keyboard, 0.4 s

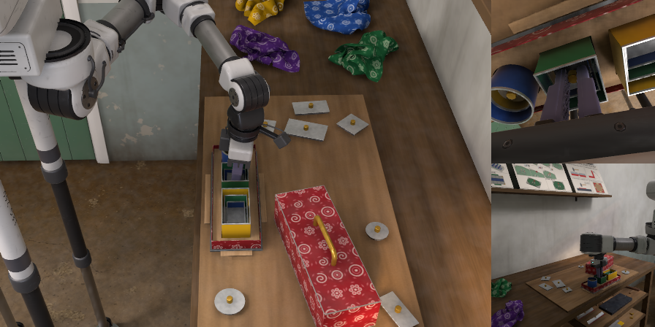R -17 972 981, -12 99 0, -7 -1 -100, 10. Base. Camera 1037, 0 69 72, 100 0 0

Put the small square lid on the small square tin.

> a3 f4 l6 z10
